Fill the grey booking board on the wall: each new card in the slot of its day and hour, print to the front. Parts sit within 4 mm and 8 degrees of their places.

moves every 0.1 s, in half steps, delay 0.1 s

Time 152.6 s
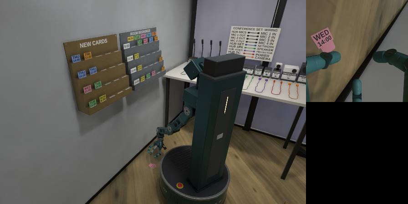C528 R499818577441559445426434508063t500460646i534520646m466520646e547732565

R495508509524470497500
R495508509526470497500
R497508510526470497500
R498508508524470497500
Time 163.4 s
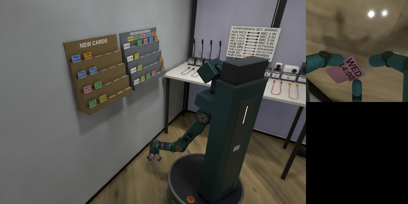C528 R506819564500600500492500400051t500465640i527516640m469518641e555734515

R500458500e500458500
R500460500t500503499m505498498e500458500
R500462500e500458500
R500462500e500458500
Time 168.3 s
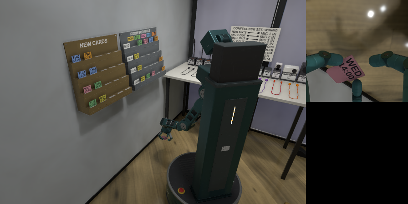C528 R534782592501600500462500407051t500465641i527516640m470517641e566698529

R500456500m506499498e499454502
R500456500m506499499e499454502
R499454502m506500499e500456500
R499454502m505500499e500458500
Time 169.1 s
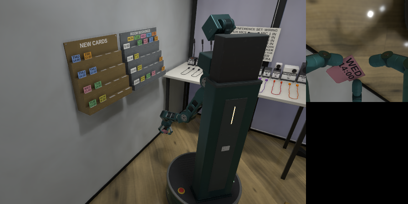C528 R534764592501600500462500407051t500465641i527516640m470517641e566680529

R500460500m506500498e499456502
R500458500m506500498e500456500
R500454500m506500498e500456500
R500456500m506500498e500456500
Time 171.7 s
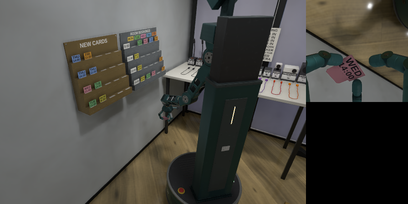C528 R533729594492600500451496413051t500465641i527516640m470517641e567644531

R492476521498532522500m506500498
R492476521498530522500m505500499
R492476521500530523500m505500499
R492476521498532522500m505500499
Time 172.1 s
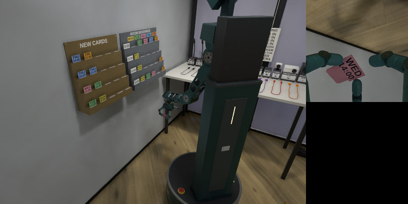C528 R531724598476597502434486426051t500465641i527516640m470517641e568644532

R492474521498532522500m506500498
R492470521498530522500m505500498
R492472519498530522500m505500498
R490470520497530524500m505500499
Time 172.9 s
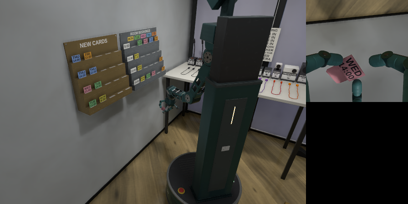C528 R527713606449585515418458461051t500465641i527516640m470517641e573645533

R494466515495528526500m505500498
R496466513495528526500m505500499
R497464512493528525500m505500499
R497462510492526527500m505500499
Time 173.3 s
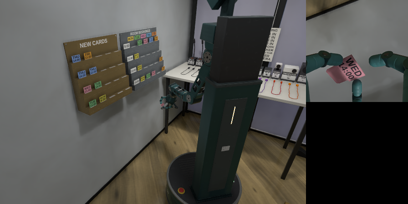C528 R525705610439576524421443479051t500465641i527516640m470517640e575646533

R498460508492526527500m505500499
R500458508490526526500m505500499
R500456506490524528500m505500499
R501454504490524528500m505500498
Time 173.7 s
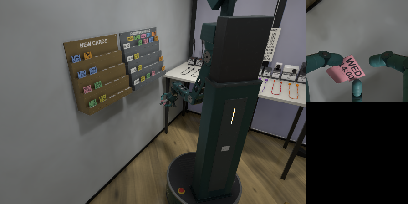C528 R524697612432565532430428498051t500465641i527516640m470517641e577646532

R503452503490522528500m505500498
R503446503489522530500m505500498
R503442503489520532500t500504498m505500499
R504440501489520532500m505500499
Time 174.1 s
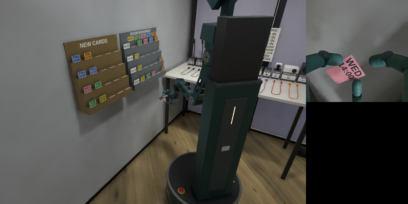C528 R525686613425553539448416514051t500465641i527516640m470517641e580647530

R504434499489518532500m505500499
R505430497489516532500m505500498
R505422497489516532500m505500498
R503420497489516532500m505500498
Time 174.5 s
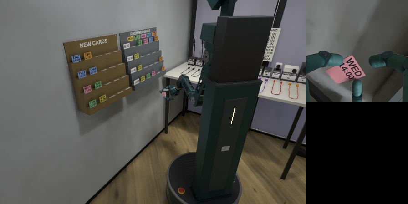C528 R525672613420539546470408527051t500465641i527516640m470518641e583648529

R501414496488514534500t500503499m506500499
R499410496486514533500m506500499
R497404497486512533500m506500499
R494402498484512533500m506500498
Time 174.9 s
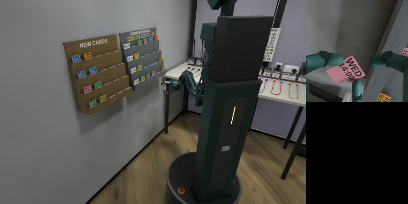C528 R526654612419526552496408538051t500465641i527516640m470518641e584648529

R489402501482510532500m506500498
R483400501480510532500m506500498
R478398504480508532500m505500498
R475398507478506531500m505500498
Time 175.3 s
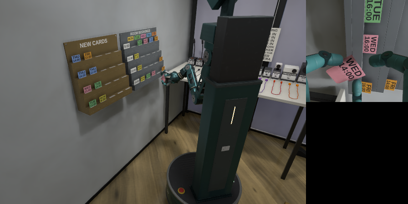C528 R524634612419514557519415549051t500465641i527516640m470517641e584646533

R472398511476504531500m505500498
R469398514476504531500m506500498
R468398516476502531500m506500498
R467398513477498529500m505500499
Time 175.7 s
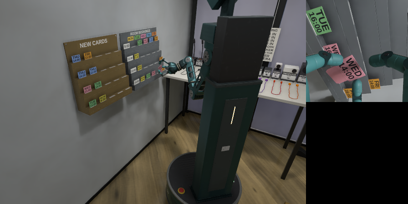C528 R518612614419506558538430561051t500465641i527516640m470518641e581641544

R472412511478496525500m505500499
R479432506484496518500m506500499
R489460503490498512500m506500498
R496484501m506500498
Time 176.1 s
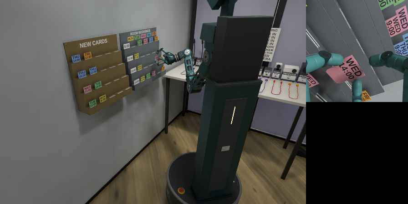C528 R512594616417501556548448571051t500465641i527516640m470518641e578634554

Rm506500498
Rm505500499
Rm505500499
Rm505500498
R494502505m506500498
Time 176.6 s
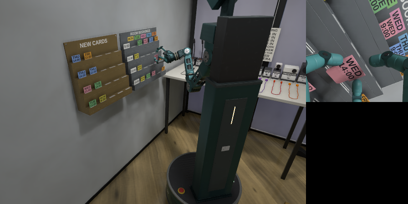C528 R511592616417500556549450572051t500465641i527516640m470518641e578633555

R474510519m506500498
R456516531m505500498
R453520532m505500498
R464520525m505500498
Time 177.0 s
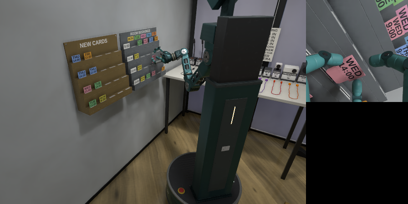C528 R505594620417500556548450572051t500465641i527516640m470517641e575632555

R477516514m506500499
R490512507m506500499
Rm506500499
Rm506500498
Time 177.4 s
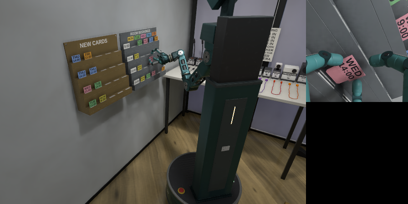C528 R501598623417500556549450572051t500465641i527516640m470517641e573632556

R500500500m506500498
Rm506500498
Rm505500498
R501504498m505500498
R501510498500502500500m505500498
R500516500m506500499
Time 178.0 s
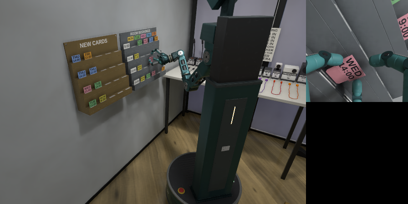C528 R501598623417500556549450572051t500465641i527516640m470518641e573632555

R500522500m506500499
R500528500m506500499
R500528500m506500498
R500526500m506500498
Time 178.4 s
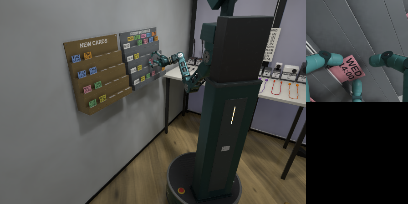C528 R501603623418500557549450571051t500465641i527516640m470517641e573634553

R500522500m506500498
Rm505500498
Rm505500498
R500500500m505500498
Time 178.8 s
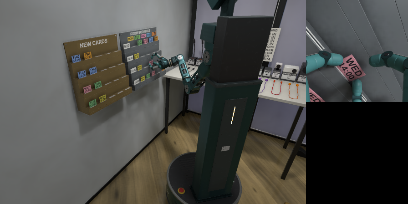C528 R501606623418500557549450571051t500465641i527516640m470517641e574635551

Rm506500498
Rt500502499m504500499
R501500498t500501500m501500500
R502500499t500499501i501500501m499500501
R505500497t500498503i502501503m498501503
R508498494i502501504m498501504
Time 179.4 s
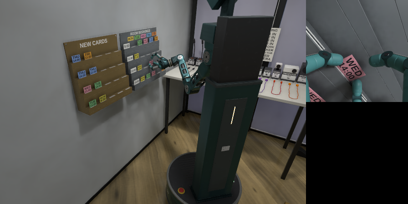C528 R501606623418500557549450571051t500465641i527516640m470518641e574635551

R518494487t500497504i504502504m498501503
R531492478t500498502i504502502
R552486465
R562482458
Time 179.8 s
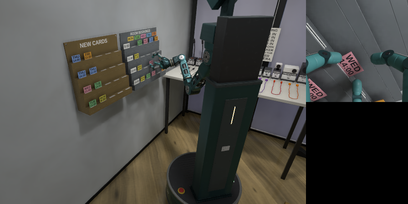C528 R505606620418500557549450571058t500462645i531518644m467519645e576637550

R565480456i502501501
R555482462
R531490478
hold
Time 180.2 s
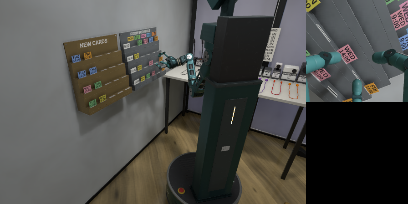C528 R518602612418500557549450571060t500461645i533519645m467519645e582640546

hold
hold
R500500500
Rt500499500m499501501
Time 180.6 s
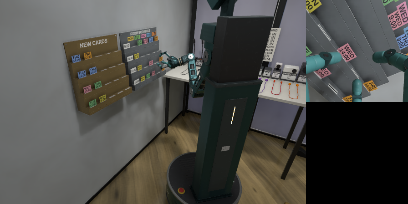C528 R519602611418500557549450571060t500461645i533519645m467519645e582640546

Rt500491505i507504504m492505505
Rt500476509i521512508m482511508
Rt500463508i533519508m472516508
Rt500467503i531518503m467519503
Ri521512499
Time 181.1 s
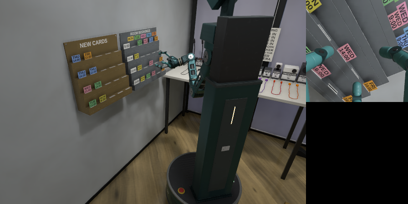C528 R519602611418500557549450571102t500439654i552530654m451528653e582640546

Rt500490498i510506498
Rt500495499
hold
hold
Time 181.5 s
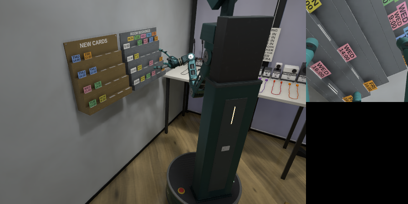C528 R519602611418500557549450571148t500417653i573542653m427542653e582640546

R486500483496500499500t500502500i499499500m501500500
R471502464490502499500t500512500i494497500m506497500
R453504440483504501500t500512500i490494500m510494500
R441504423479506502500t500510500i490494500m510494500
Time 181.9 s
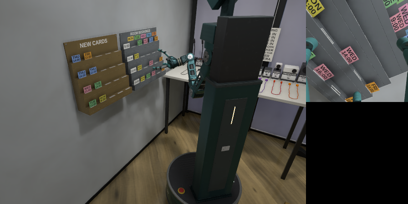C528 R516602608418502557549452573147t500419653i571541653m429541653e581641544

R435504415477506502500t500506500i491495500m509495500
R436504413477506502500t500505500i491495500m509495500
R437504415477506502500t500504500i490494500m510494500
R438504413477504502500t500505500i490494500m509495500
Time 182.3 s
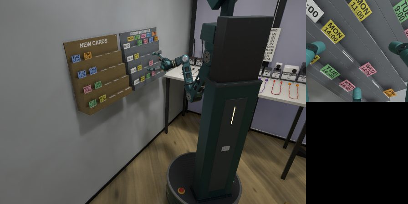C528 R504603592421511560553465577120t500431653i559534653m441534653e575644536

R437504415477504502500t500507500i490494500m510494500
R437506415476504503500t500508500i490494500m510494500
R438506413474506503500t500508500i490494500m510494500
R440504414474504503500t500508500i490494500m510494500
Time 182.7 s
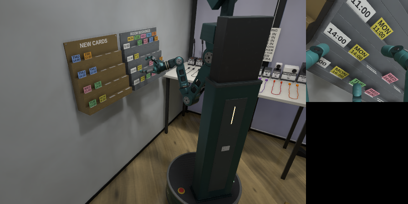C528 R491604574423520560557479579097t500439653i547527653m453527653e567646527

R440502414474504503500t500508500i496498500m504498500
R440504414474504503500t500508500i496497500m505497500
R440506412474504503500t500509500
R440504412474504505500t500500499m502499499
